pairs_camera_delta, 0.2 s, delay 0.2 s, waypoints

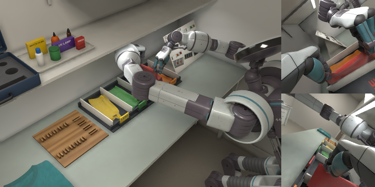R 123 -148 1744, -22 88 42, -62 20 -76, 0, tips 19 49 152, 32 55 152, 5 63 156. L -3 -227 1836, 6 66 75, -66 59 -47, 0, tips 18 -46 154, 26 -64 155, 7 -60 154. Base. Camera 1131, 2 -78 -63

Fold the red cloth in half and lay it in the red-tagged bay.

R: position x=-15 y=+25 z=+1 rotation rx=-2.0 ry=-1.2 rz=+1.8 thumb thumb_x=+5 thumb_y=+24 thumb_z=-9 index index_x=-4 index_y=-11 index_z=-6 middle middle_x=+2 middle_y=-11 middle_z=-6 | L: position x=-15 y=+25 z=+1 rotation rx=-2.5 ry=-1.7 rz=+1.9 thumb thumb_x=+6 thumb_y=-29 thumb_z=-12 index index_x=+3 index_y=+21 index_z=-9 middle middle_x=+0 middle_y=+8 middle_z=-5 | base forward=+0 left=+1 turn_left=+0.0
